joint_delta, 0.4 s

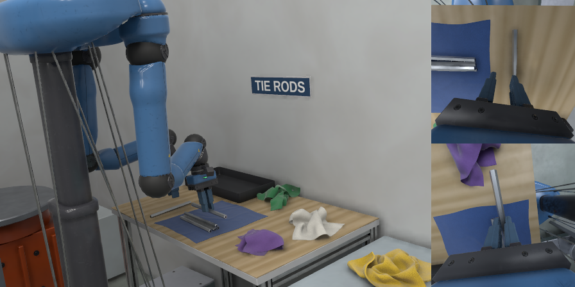R joints -34 -12 114 -9 -108 -57, 310 -101 957, 0 -18 -98, -100 3 0, 12. L joints -7 -13 113 0 -100 -3, 349 180 941, 0 0 -100, 18 98 0, 31. Torso joints 845. Base. Camera -632 -1452 1544, 58 78 -22, 79 -61 -9

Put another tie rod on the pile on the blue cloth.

R420581415513493583488 L549498472497530582500 B500500500
